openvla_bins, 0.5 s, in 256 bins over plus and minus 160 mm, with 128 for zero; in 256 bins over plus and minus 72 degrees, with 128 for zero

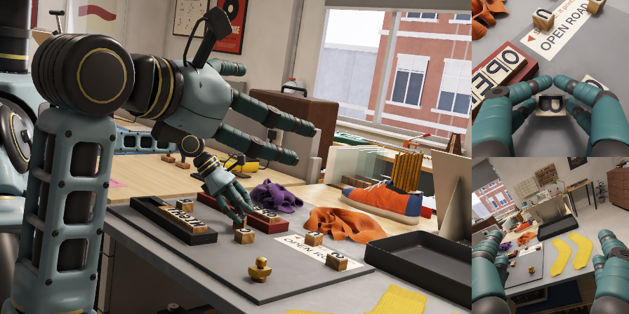R 28 -52 611, 71 9 69, 53 58 -62, 112, tips 19 -66 131, 19 66 131, -19 66 131, -19 -66 131. L 23 142 1368, 62 79 0, -20 16 -97, 0, tips 19 11 126, 19 -5 124, -19 -24 131, -19 26 131. Base. Camera 458, 13 -97 -19

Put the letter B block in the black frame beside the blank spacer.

128 128 128 128 128 128 255 128 128 128 128 128 128 128 128 128 128 128 128 101 95 125 129 141 130 74 128 136 132 128 115 134 128 115 134 128 140 134 128 128 128
